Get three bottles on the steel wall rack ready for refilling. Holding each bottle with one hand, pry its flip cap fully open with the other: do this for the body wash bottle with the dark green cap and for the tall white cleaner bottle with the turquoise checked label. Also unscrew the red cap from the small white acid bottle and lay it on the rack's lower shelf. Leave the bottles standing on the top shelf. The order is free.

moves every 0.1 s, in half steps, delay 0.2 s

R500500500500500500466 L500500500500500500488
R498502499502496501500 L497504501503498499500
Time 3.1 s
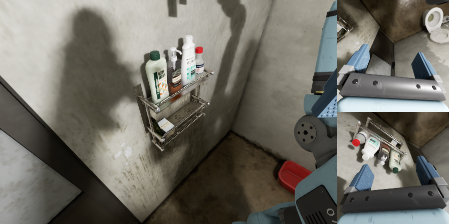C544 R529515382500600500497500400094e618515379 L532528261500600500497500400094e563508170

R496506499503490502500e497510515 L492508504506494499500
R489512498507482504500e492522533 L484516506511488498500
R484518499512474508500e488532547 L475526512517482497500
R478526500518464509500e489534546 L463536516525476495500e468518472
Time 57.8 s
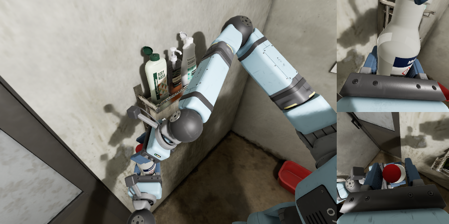C544 R469600312436576510517501599050e551547390 L472624317502500600600500498054e501622176

R514500497473560436500e463508468
R509498497473570451500 L502500501
R507498497477578466500
R503496499485588483500
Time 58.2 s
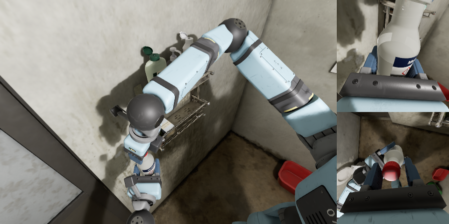C544 R471600312486599507556502583050e543548383 L471624317502500600600500498054e501622176

R501494498493594496500
R501494498500592500500
R500496500500590500500e505482489
R497498501500592500500e501494496
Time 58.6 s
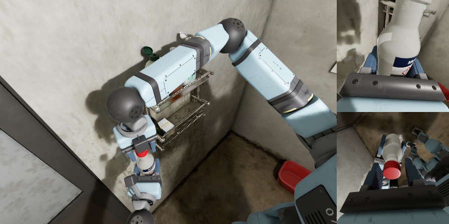C544 R472599311500600500596500529050e544544380 L472624317502500600600500498054e501622176

R497500501500596500500e498500499
R497498501500598500500e498502499
R500498500500598500500e500502500
R501498498500598500500e500500500
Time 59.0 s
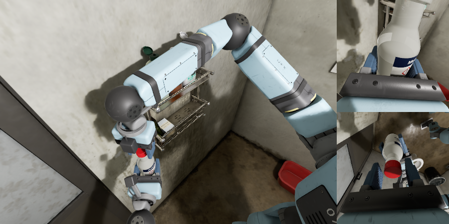C544 R471598311500600500586500449050e544543379 L471624317502500600600500498054e501622176

R501498498500598500500e500500500
R500500500500594500500e500500500
R499500502500592500500e500500500
R500500500500594500500e499500502
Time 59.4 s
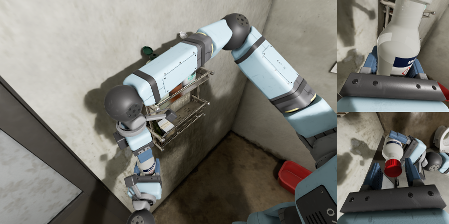C544 R471598311500600500529500404050e544543379 L472624317502500600600500498054e501622176

R500500500500596500500e499502502
R500500500500598500500e500500500
R500500500500600500500e500500500
R501498498500600500500e500500500
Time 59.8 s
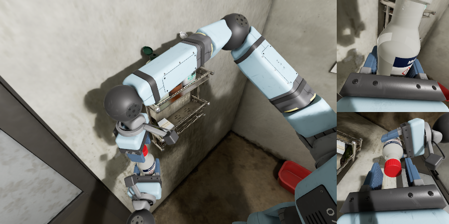C544 R471598311500600500466500406050e544543379 L472624317502500600600500498054e501622176

R502500501500596500500e500500500
R502500501500592500500e500500500
R500500500500590500500e500500500
R501500498500584500500e500500500
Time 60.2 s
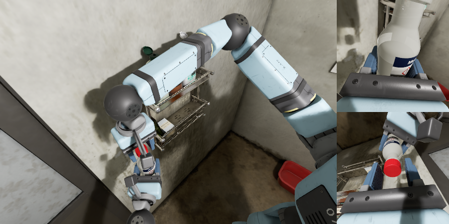C544 R471598311500600500411500455050e544543379 L472624317502500600600500498054e501622176

R501502498500572500500e500500500
R500502500500548500500
R500502500500526500460e500502500
R500502500500510500460
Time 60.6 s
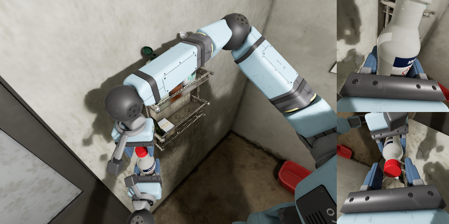C544 R471598311500600500401500513050e544543379 L472624317502500600600500498054e501622176

R500500500500502500460
R500500500502500501490
R500500500502498501490
R500500500500498500490
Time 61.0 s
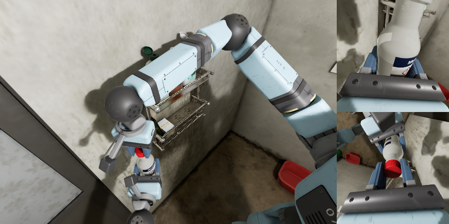C544 R471599311500600500402500520033e544543379 L471624317502500600600500498054e501622176

R500500500500500500500
hold
hold
hold
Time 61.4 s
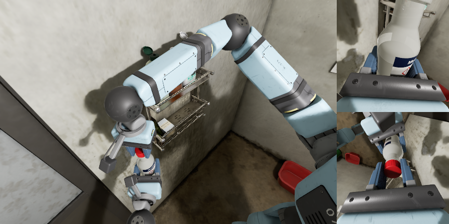C544 R471599311500600500402500520033e544543379 L471624317502500600600500498054e501622176

hold
R500500500500476500500
R500500500500450500500
R500500500500424500500
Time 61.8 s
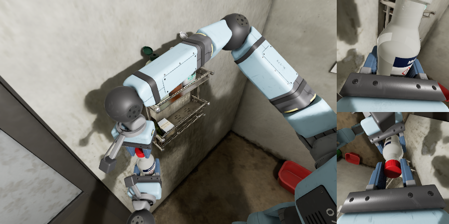C544 R471599311500600500401500513033e544544379 L471624317502500600600500498054e501622176

R500498500500402500500e488530518
R500498500499392502500
R499500502499392502500
R500500500500394500500e489530512
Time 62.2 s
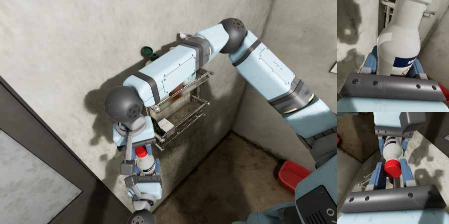C544 R471598311501600500410501456033e541549382 L472624317502500600600500498054e501622176

R500498500500394500500
R500498500499394502500
R500498500499394502500e492524509
R500498500500392500500e496508502
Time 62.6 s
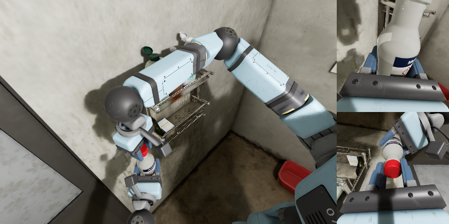C544 R471598311501600500471500404033e539555384 L472624317502500600600500498054e501622176

R500500500500394500500
R501498498499394502500
R501498498499392502500e503496499
R500498500500392500500
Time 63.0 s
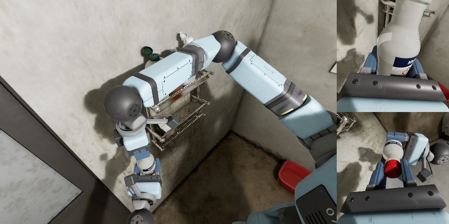C544 R471598311500600500559500419033e538557385 L472624317502500600600500498054e501622176

R500498500500394500500e501498498
R500498500497394501500e502498501
R500498500498392499500
R500498500500392500500e500498500
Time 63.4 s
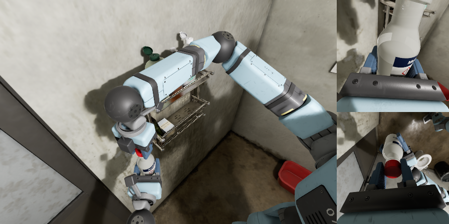C544 R471598311500600501598500479033e539556385 L472624317502500600600500498054e501621176

R500498500499394502500
R500498500500394500500e499504502
R500498500498394499500e501496498
R500498500498394499500
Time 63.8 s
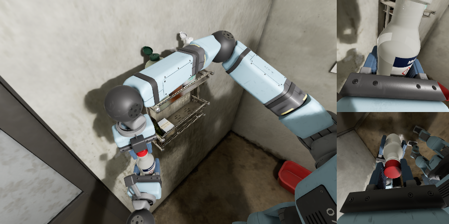C544 R471598311500600501575500566033e538557385 L472624317502500600600500498054e501621176

R500498500500392500500e504494498
R500498500500392500500
R501496498500396500500
R500498500500412500500
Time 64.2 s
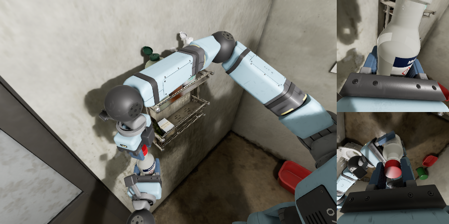C544 R471598311500600500513500599033e539556385 L471624317502500600600499498054e501622176

R499498502500432500500
R500498500500462500500
R500498500500488500500
hold
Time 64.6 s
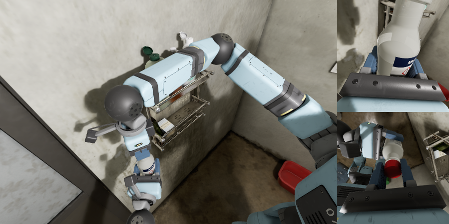C544 R471598311500600500455500589033e538559385 L471624317502500600600500498054e501622176

hold
R500498500500500500511
hold
hold
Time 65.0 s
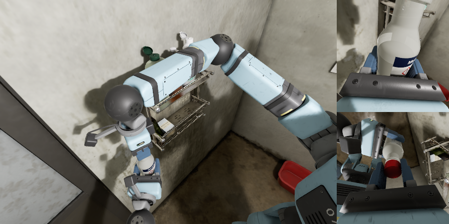C544 R471598311500600500453500588033e538559385 L472624317502500600600499498054e501622176

hold
R501500498500512500500
R500500500500536500500
R502500501500562500500
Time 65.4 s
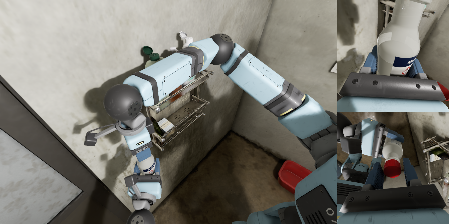C544 R471598311500600500456500590044e538558385 L472624317502500600600500498054e501622176

R500500500500588500500e507484497
R501500498500604500500
R501502498500608500500
R500502500500608500500e511476491
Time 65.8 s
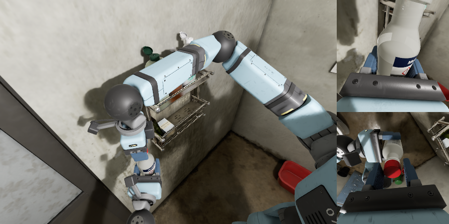C544 R471598311500600500517500598044e539554384 L472624317502500600600500498054e501622176

R500500500500608500500
R500498500500608500500
R502500501500608500500e511474488
R500500500502606501500
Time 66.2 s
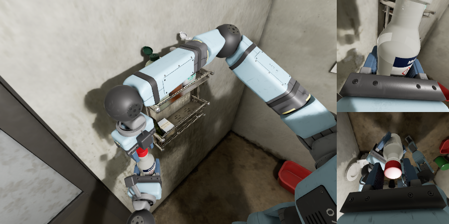C544 R471598311500600500585500553044e542548382 L472624317502500600600500498054e501622176

R500500500500606500500
R501500498500608500500e506484492
R503500499500608500500e498498499
R500502500500598500500e499502502
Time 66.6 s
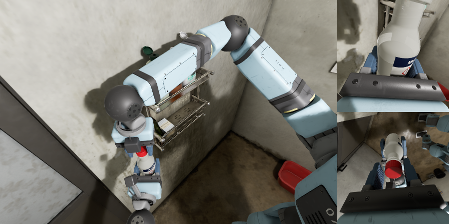C544 R471598311500600500599500483044e544543379 L472624317502500600600500498054e501622176

R499502502500582500500e500502500
R500500500500554500460
R501498498500522500460
R501498498500504500460
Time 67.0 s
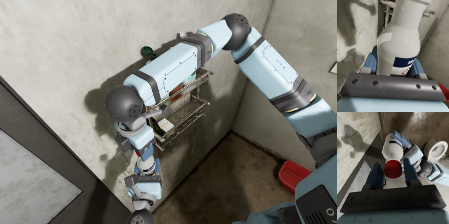C544 R471598311500600500566500425044e544543379 L472624317502500600600500498054e501622176

R500500500500500500466
hold
hold
R500500500500486500500
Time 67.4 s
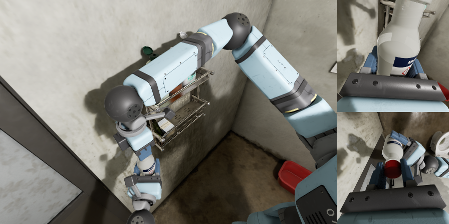C544 R471598311500600500562500421033e544543379 L472624317502500600600500498054e501622176

R500498500500464500500
R500498500500436500500e490524515
R502498501500410500500
R499500502500394500500
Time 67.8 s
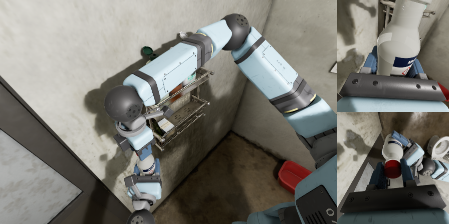C544 R471598311500600500581500442033e543546380 L472624317502500600600500498054e501622176

R500498500500390500500
R500496500500388500500e488530511
R501496498500388500500
R500496500500390500500
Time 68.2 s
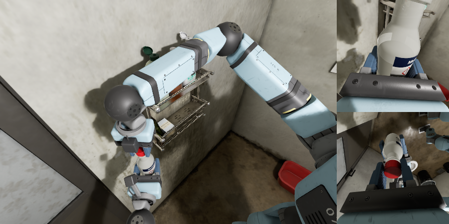C544 R471598311500600500598500521033e540552383 L472624317502500600600500498054e501622176

R500496500500388500500e489526509
R500496500499388502500e497508505
R500496500499388502500
R501494498500388500500e500502500
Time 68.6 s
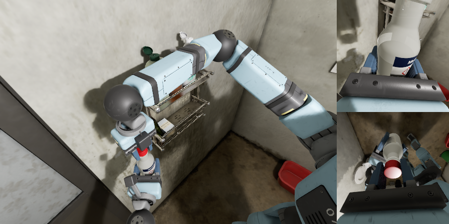C544 R471598311500600500548500588033e539556385 L471624317502500600600500498054e501622176

R500494500500388500500e502494497
R498494499499398502500
R500498500500418500500
R502498501500446500500
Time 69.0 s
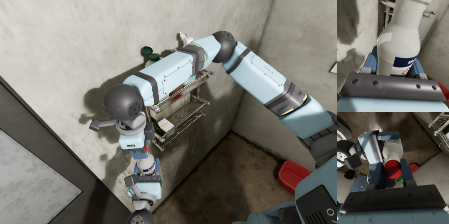C544 R471597311500600500467500594033e539556385 L472624317502500600600500498054e501622176

R500490500500476500500
R500488500
R501494498
hold
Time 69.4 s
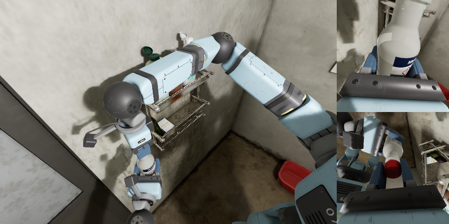C544 R471595311500600500445500583033e538557385 L472624317502500600600500498054e501622176

hold
hold
R500492500
R503482502
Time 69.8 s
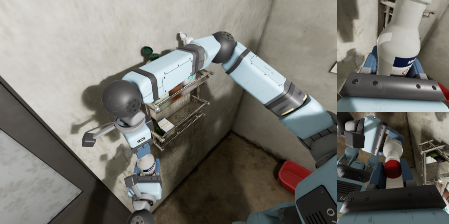C544 R471595311500600500445500583033e538557385 L472624317502500600600500498054e501622176

R509476511499506502500
R519474525501516503500
R531482544502536504500
R538492561503558507500
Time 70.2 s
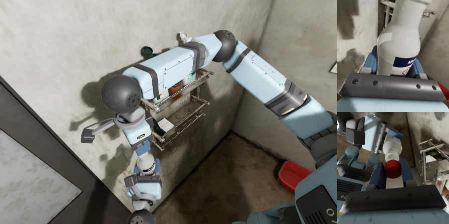C544 R472591313499600500448500585033e541555387 L471624317502500600600500498054e501622176

R545502570503576509500e560500554
R546506571505588511500e561504553
R548506573504596512500e568504550
R550506574502600516500e572506550
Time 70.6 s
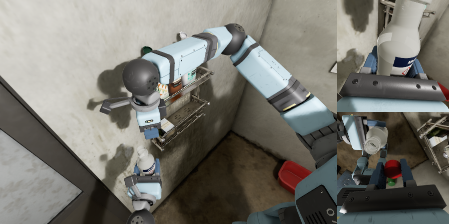C544 R481590327494600504494496600033e554554398 L472624317502500600600500498054e501622176

R548506573499598516500e571512549
R546504571498594518500e568518545
R545506570497592519500e568524543
R546506569497594519500e566530541
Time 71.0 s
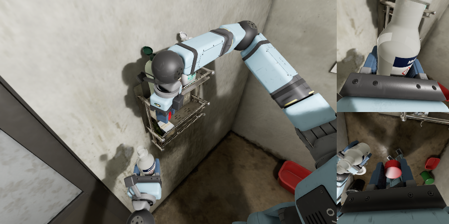C544 R492591343488599511564500576033e570557409 L472624317502500600600500498054e501622176

R547510570493596522500
R546518569491598525500
R540534560491596525500
R533548551490592527500e544562532
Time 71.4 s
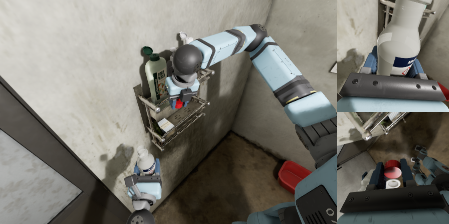C544 R503594361481596518598519504033e586566418 L472624317502500600600500498054e501622176

R528558545488588528500e541570529
R525566543487588530500e543572526
R526570544485590533500
R529572543481592536500
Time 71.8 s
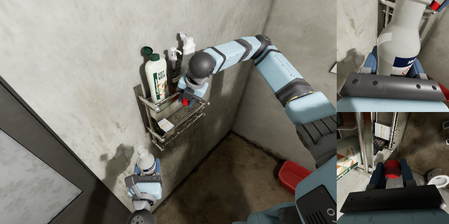C544 R510607371475593525571536439033e596581425 L471624317502500600600500498054e501622176

R529570543480590537500
R526566541480586537500
R525566538477584538500
R527566539477582538500e557588497
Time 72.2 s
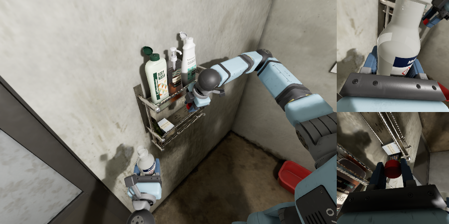C544 R516623381468590531504534406033e607600428 L472624317502500600600500498054e501622176

R527566542477580538500e563584492
R527568542478574536500
R526570544483558529500
R521572548490538519500
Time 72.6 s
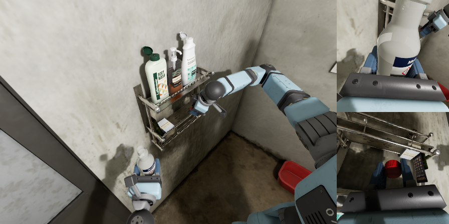C544 R522638390464586537442510419033e621620426 L472624317502500600600500498054e501622176

R503558550495520511500
R485542552e517512492
R466528552
R455522549
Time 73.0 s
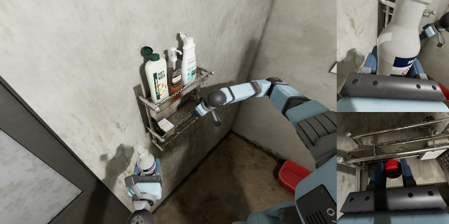C544 R523650400463584539427500431033e630631422 L472624317502500600600500498054e501622176

R456522545
R462526539
R469530532
R476532525
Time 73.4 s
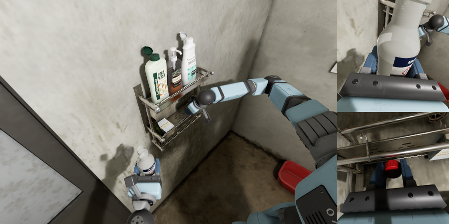C544 R514656411463584539427500431033e626626424 L471624317502500600600500498054e501622176

R482530519
R488528514
R493522507
R498518503
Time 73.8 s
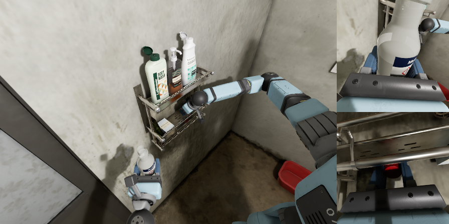C544 R509663416463584539428500431033e623623425 L472624317502500600600500498054e501622176

R500510500
R501506498
hold
hold
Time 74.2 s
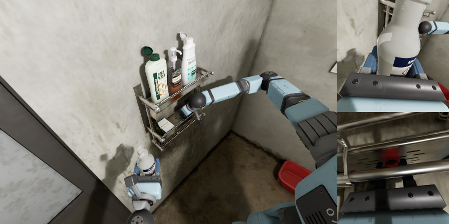C544 R509667417462584540428500431033e622623425 L472624317502500600600500498054e501622176

hold
R501502498500500500511
hold
hold
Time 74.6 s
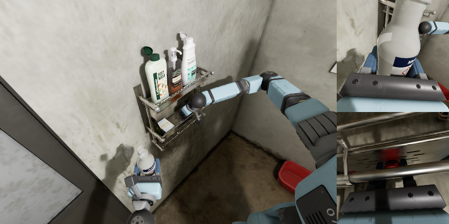C544 R509667417462584540428500431033e622623425 L472624317502500600600500498054e501622176

hold
R500496500
R501490498e497494501
R506480494e503498499
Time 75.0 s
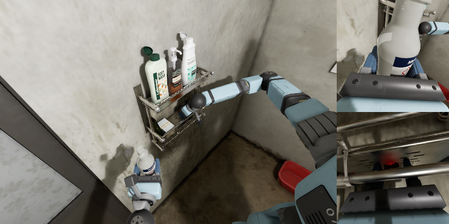C544 R509667417463584540428500431044e622623425 L472624317502500600600500498054e501622176

R512468489
R520458480
R531454468
R541458456
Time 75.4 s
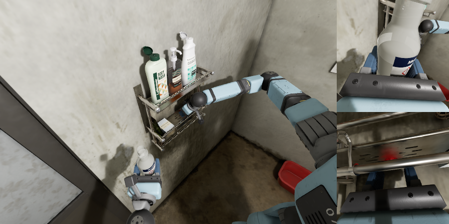C544 R511660414462584539428500431044e625625425 L472624317502500600600500498054e501622176

R551464445
R549468437500500500514
R537468433501496503500e509506497
R515462431504490508500e492486504
